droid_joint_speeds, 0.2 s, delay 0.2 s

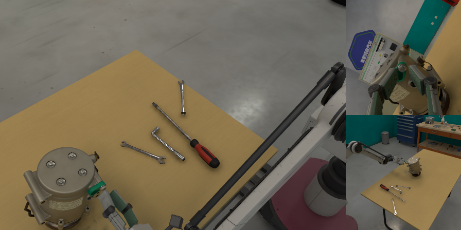R joints 7 68 131 -97 88 -36, 832 -348 923, -9 -99 12, -59 -5 -80, 22. Torso joints 222. Camera 940 -17 1580, -45 -48 -76, -74 68 1

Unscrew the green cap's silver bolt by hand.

[0.01, 0.00, 0.00, 0.00, -0.01, 0.14, 0.82, 0.000]
